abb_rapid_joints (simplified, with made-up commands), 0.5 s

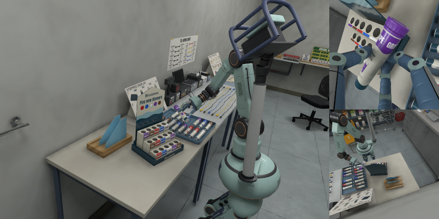R joints 38 12 129 73 63 23, 402 -62 199, 51 63 -59, -17 -60 -79, 18, tips 0 -30 147, 8 8 147, -7 8 147. Torso joints 278. Base. Camera -112 1261 853, 40 -82 -41, -87 -48 11
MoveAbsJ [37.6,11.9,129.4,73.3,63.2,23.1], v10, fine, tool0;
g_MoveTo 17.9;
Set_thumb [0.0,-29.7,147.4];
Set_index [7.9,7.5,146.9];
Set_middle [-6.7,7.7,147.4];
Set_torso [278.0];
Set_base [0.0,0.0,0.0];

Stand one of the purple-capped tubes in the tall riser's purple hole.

MoveAbsJ [24.7,12.5,134.2,91.8,69.2,-11.4], v300, fine, tool0;
g_MoveTo 2.9;
Set_thumb [0.0,-3.0,135.6];
Set_index [3.8,-10.1,140.5];
Set_middle [-1.9,-10.0,140.8];
Set_base [0.0,0.2,0.0];
